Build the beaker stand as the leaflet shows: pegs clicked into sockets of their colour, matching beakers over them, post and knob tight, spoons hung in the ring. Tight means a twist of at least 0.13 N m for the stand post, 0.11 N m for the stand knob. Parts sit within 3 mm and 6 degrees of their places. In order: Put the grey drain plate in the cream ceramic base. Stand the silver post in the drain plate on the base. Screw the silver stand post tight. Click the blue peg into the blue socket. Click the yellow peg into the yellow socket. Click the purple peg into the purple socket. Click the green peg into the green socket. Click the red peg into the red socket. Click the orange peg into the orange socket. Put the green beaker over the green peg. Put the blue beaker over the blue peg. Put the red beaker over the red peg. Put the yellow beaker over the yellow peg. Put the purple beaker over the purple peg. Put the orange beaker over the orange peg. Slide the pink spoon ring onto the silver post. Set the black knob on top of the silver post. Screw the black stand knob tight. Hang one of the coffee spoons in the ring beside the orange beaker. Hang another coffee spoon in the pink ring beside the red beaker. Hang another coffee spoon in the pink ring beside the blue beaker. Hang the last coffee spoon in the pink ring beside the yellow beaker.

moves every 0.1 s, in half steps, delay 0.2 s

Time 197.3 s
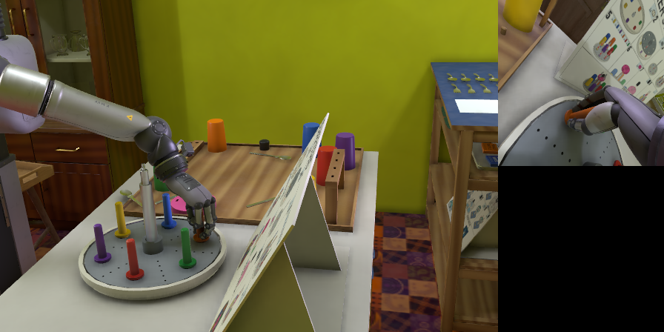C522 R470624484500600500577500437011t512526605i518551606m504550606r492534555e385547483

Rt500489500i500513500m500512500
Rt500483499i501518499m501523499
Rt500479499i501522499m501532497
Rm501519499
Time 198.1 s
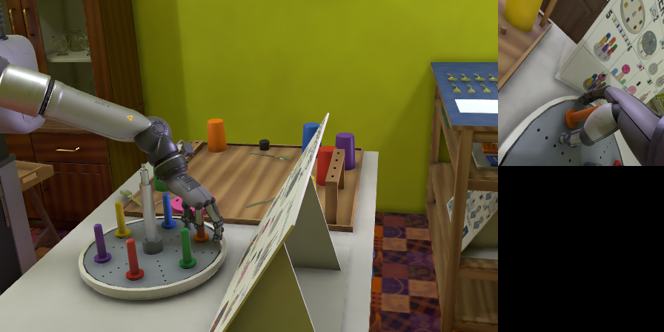C522 R470624484500600500577500437066t512501604i519579605m505581604r492534555e385547483

R500494502m500499500e498506496
R498482502
R498464502
R497434506
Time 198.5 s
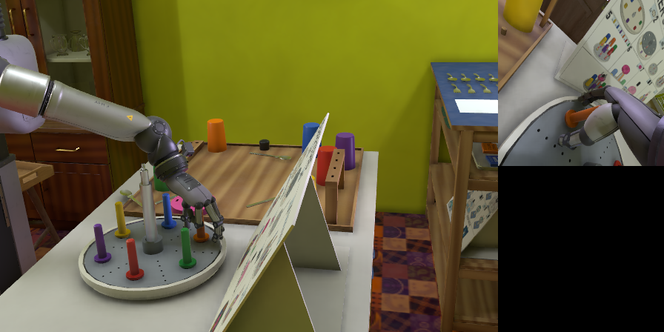C522 R470624484500600500578500437067t512499604i520579606m505579605r492534555e385548483

R494408515500498500500
R486398536500496500500
R476400557500492500500e471460493
R465420584500488500500e475462497
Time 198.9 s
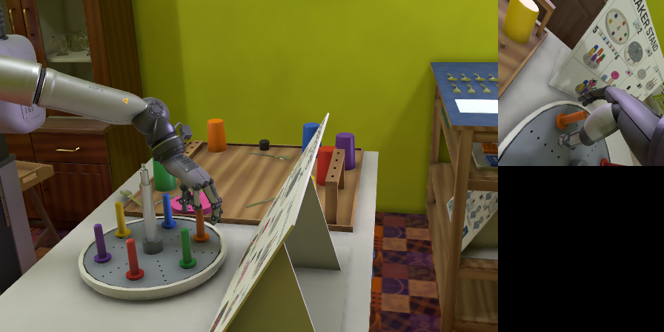C522 R469613485500600500578500437066t512499604i520579606m505579605r492534555e382544482

R459442603500484500500e480466500
R453466620500484502500e493470509
R449482628500484502500e501476512
R448494630500484500500
